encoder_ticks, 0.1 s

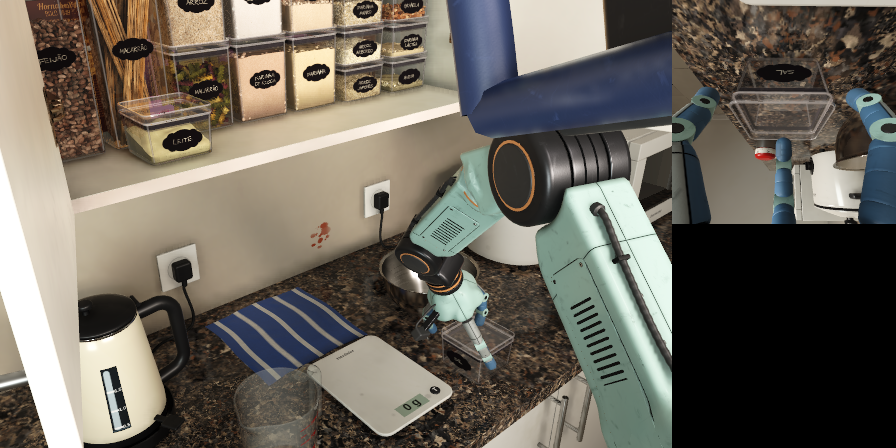R joints 20 36 94 -44 43 42, 504 -318 87, 0 -53 -85, 87 -42 26, 99, tips 0 -78 146, 66 38 147, -15 9 147. Torso joints 318. Camera -46 415 719, 71 -56 -43, -62 -78 -2
2277,2462,3119,1546,2536,2527,99,0,-78,146,66,38,147,-15,9,147,318

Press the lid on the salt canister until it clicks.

2261,2448,3134,1507,2550,2569,122,0,-74,146,64,37,147,-61,35,147,318
